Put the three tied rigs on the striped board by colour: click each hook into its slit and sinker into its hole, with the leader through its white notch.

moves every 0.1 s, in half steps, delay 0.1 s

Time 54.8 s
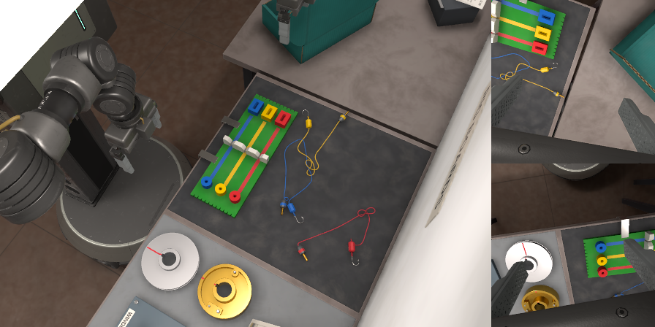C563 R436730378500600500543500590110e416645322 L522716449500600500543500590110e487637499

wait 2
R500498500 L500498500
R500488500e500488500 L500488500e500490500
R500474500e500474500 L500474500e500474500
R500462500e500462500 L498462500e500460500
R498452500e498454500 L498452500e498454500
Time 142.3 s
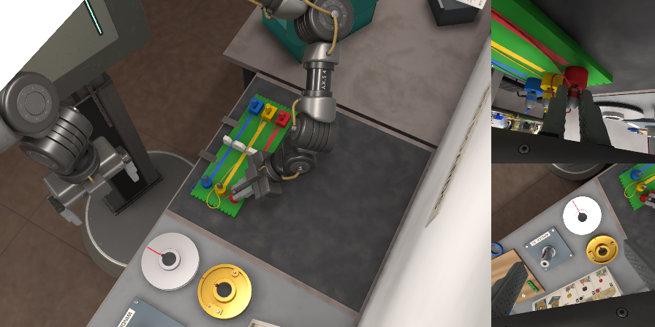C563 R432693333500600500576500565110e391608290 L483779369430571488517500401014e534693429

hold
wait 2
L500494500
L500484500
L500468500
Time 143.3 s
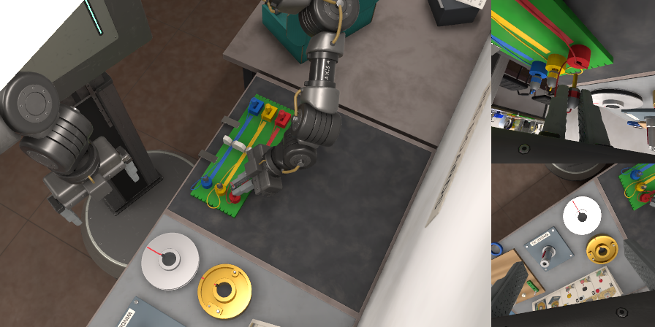C563 R432693333500600500576500565110e391608290 L483771370431571488517500401013e537689431

hold
hold
hold
hold
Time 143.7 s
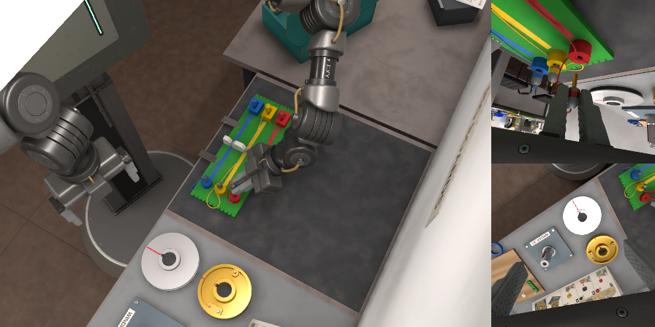C563 R432693333500600500576500565110e391608290 L483770369430571488517500401013e537689432

hold
hold
L498490499
L495474495
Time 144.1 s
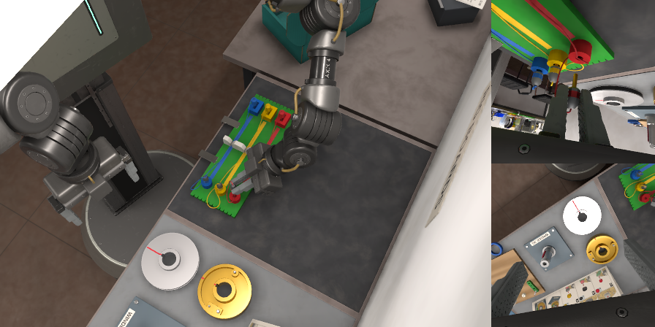C563 R432693333500600500576500565110e391608290 L483770369430571488517500401013e537689432

L489450490
L482430486e514464497
L472416480
L465416474
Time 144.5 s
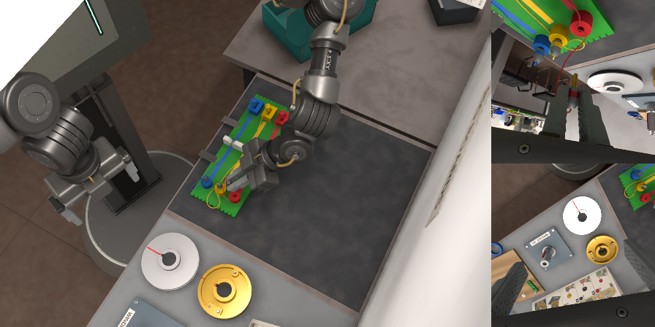C563 R432693333500600500576500565110e391608290 L480759367431571488517500401013e539684432

L453444460
L445484450
L448532449
L459566457
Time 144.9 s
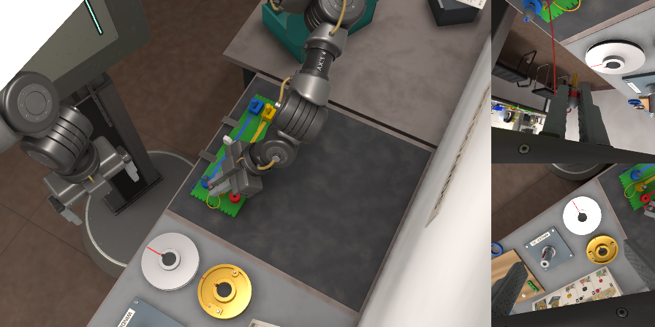C563 R432693333500600500576500565110e391608290 L470750359430571489516500401013e538681425

L470582468
L480580478
L488560486
L492540494
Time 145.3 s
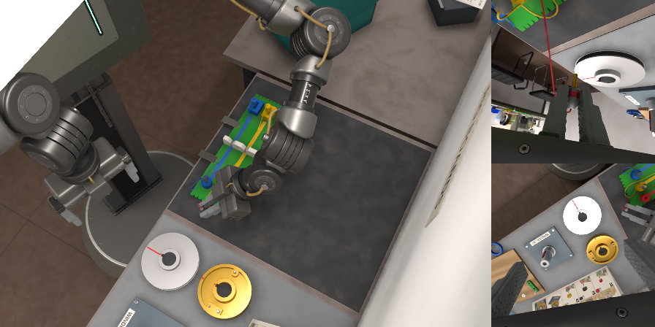C563 R432693333500600500576500565110e391608290 L465766353430570489516500401013e531691416

L497518497
hold
L500500500
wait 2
L508498506
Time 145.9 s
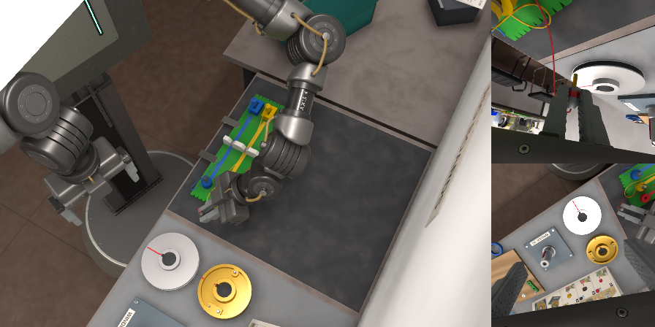C563 R432693333500600500576500565110e391608290 L464769352430571488517500401013e529694414

L518496514
L533492525500500498500
L548490536
L558492545497500497500e531474550
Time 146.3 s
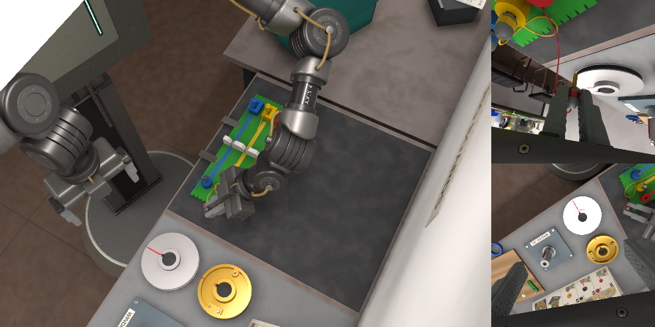C563 R432693333500600500576500565110e391608290 L467769355431571488516500401013e531692417

L558496552497500497500e530474555
L550502552
L538510546500500498500
L526522533
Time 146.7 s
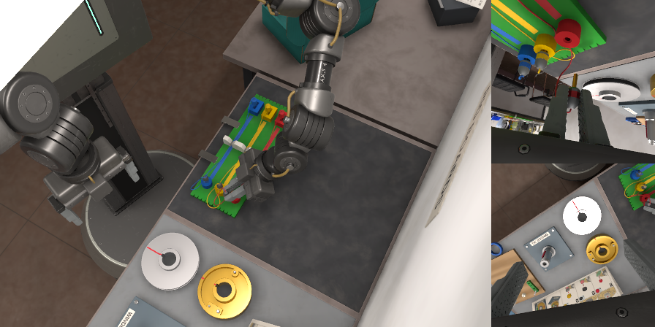C563 R432693333500600500576500565110e391608290 L480768365432572487517498401013e537688428

L518528522
L507524511
L503516505
L500508500
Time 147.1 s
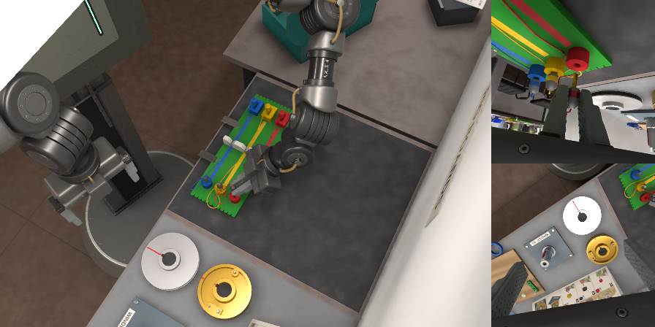C563 R432693333500600500576500565110e391608290 L483773369433573487517498401013e537689432

hold
hold
hold
L500506500
L500512500
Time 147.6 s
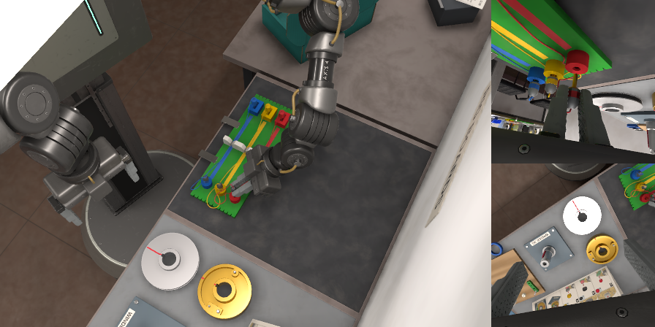C563 R432693333500600500576500565110e391608290 L483774369433573487517498401013e537690432

L500516500
L500516500
L500510500
L500504500
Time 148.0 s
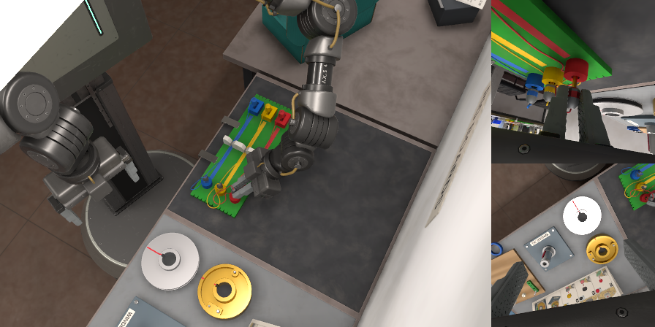C563 R432693333500600500576500565110e391608290 L483777370432573487517498401013e536691431

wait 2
L500502500
L500506500
L500512500
L500516500
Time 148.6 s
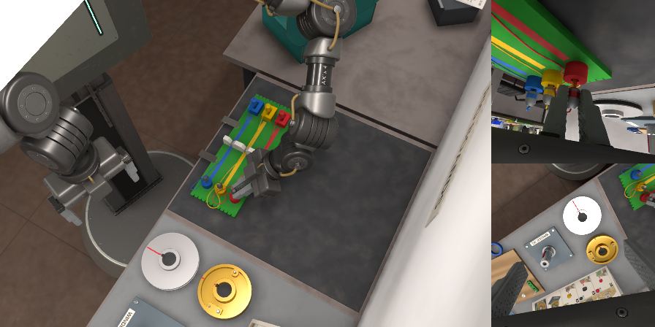C563 R432693333500600500576500565110e391608290 L483778369433573487517498401013e536692431

L500516500
L500512500
hold
hold
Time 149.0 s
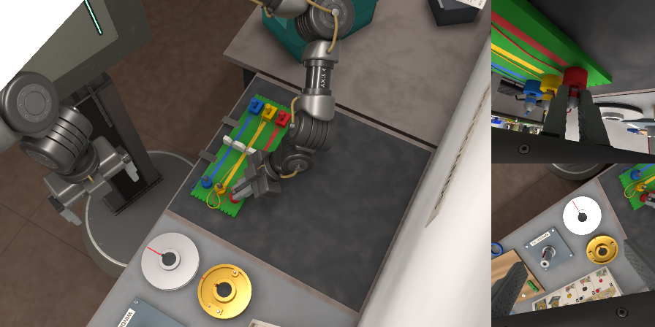C563 R432693334500600500576500565110e391608290 L483779369432572487517498401013e535693430

hold
L500506500
L500502500500500498514
L500500500
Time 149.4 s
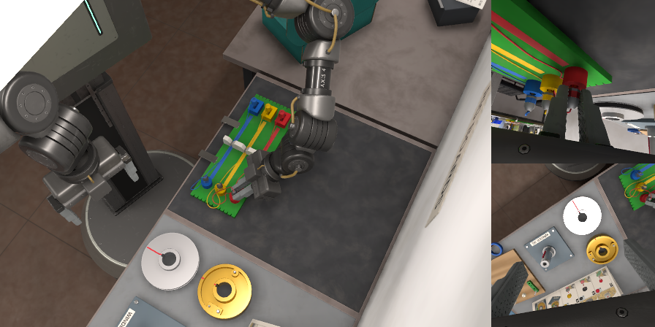C563 R432693334500600500576500565110e391608290 L483779369432572487516498401013e535693430

hold
hold
hold
hold
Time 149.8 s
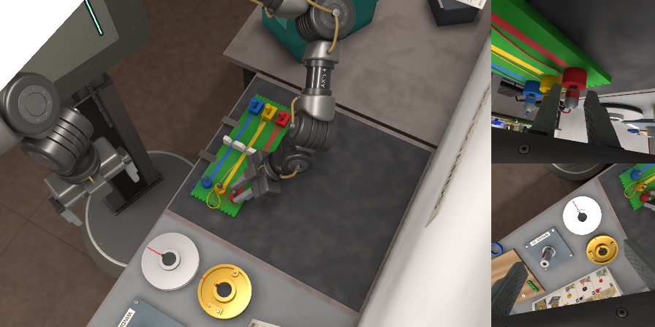C563 R432693333500600500576500565110e391608290 L483779369433573487516497401027e535693430

hold
L507490502
L513476503
L524450505
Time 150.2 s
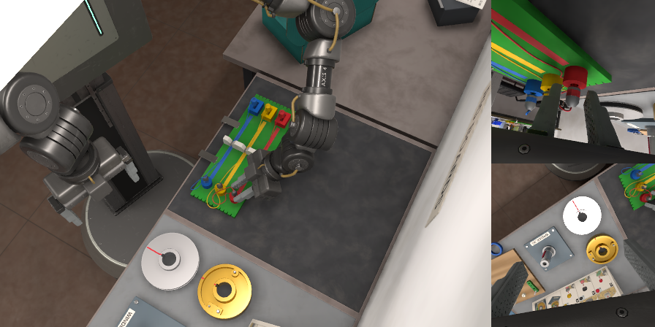C563 R432693333500600500576500565110e391608290 L484778370433573487516497401027e535692430

L530428503500500498500
L529406499502500491500
L527394491504500485500e527424508
L529390476505500480500e522418488
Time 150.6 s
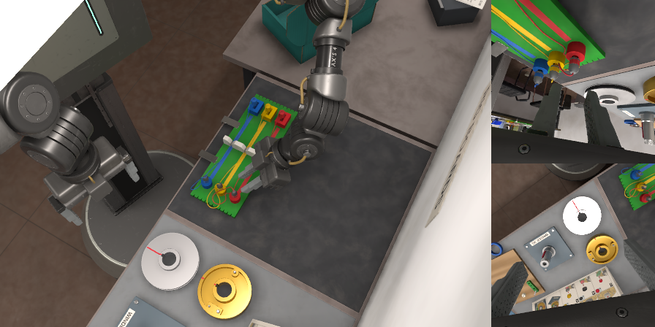C563 R432693333500600500576500565110e391608290 L489762370436575487517497401027e540684434

L535398467505500478500e516420471
L538408460505500478500
L538424460504500483500
L527446469502502489500
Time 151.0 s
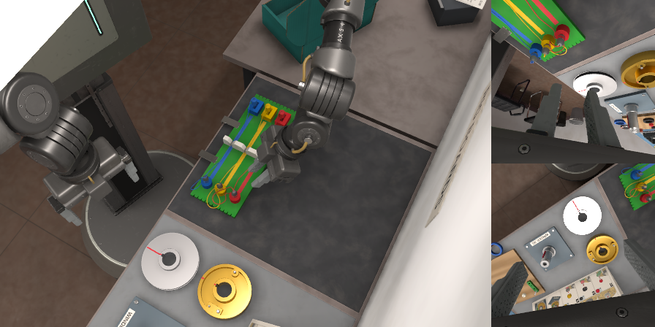C563 R432693333500600500576500565110e391608290 L496742363448585489517498401027e543668430

L518466481
L508484492502500500500
hold
hold
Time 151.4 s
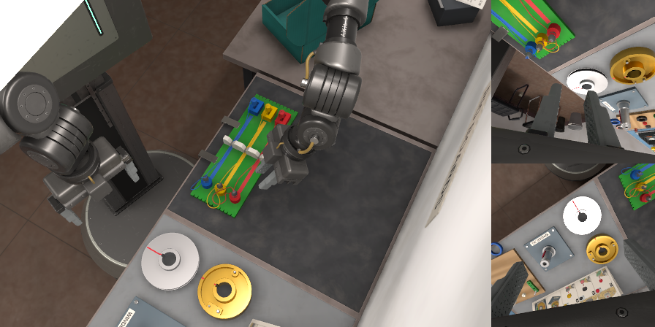C563 R432693333500600500576500565110e391608290 L500736359450586490516498401027e543662426

hold
hold
hold
hold
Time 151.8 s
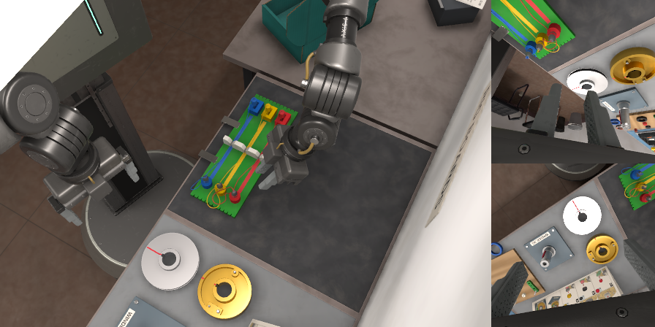C563 R432693333500600500576500565110e391608290 L500736359450586490516498401027e543662425

hold
hold
hold
hold
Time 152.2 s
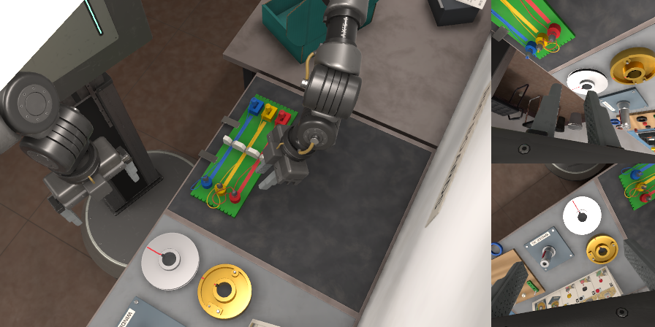C563 R432693333500600500576500565110e391608290 L500736359450586490516498401027e543662425

done
